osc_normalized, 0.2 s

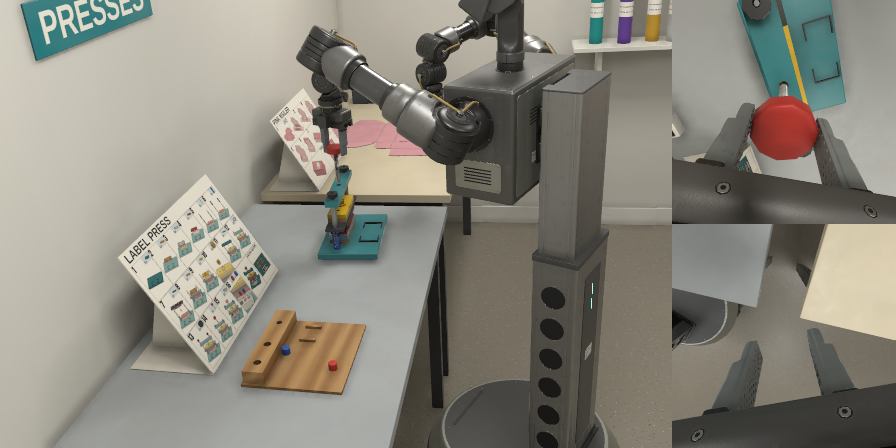R 460 -316 1001, 0 0 -100, 78 -63 0, 42. L 561 59 1072, 0 0 -100, -100 4 0, 52. Base. Camera -687 1573 1759, 58 -69 -43, -79 -61 -9

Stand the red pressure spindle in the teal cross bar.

[0.000, 0.000, 0.000, 0.000, 0.000, 0.000, 0.24, -0.004, 0.000, -0.022, 0.000, 0.000, 0.000, 0.23, 0.000, 0.000, 0.000]
